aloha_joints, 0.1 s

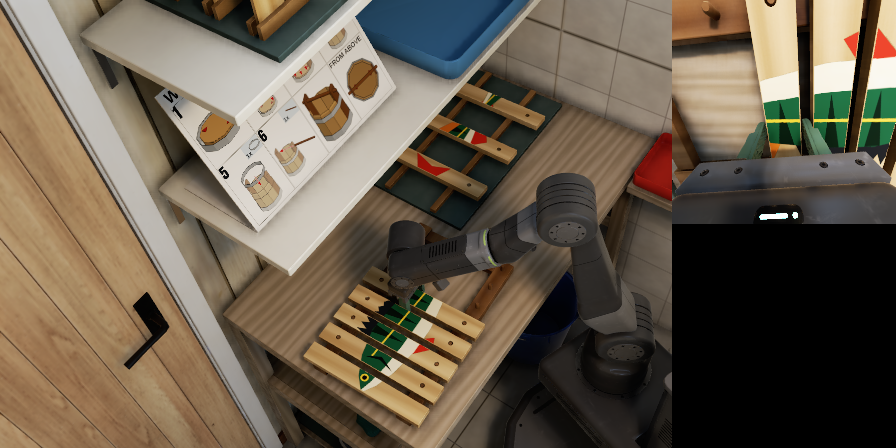R joints -51 26 90 0 63 -152, 404 317 32, 0 0 -100, -39 92 0, 50. Torso joints 297. Base. Camera -420 772 1604, 56 -21 -80, -52 -84 -14
[-0.889, 0.460, 1.568, -0.004, 1.100, -2.648, 0.46, 0.297, 0.000, 0.000, 0.000]

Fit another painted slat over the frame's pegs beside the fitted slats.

[-0.887, 0.445, 1.550, -0.004, 1.133, -2.649, 0.46, 0.297, 0.000, 0.000, 0.000]
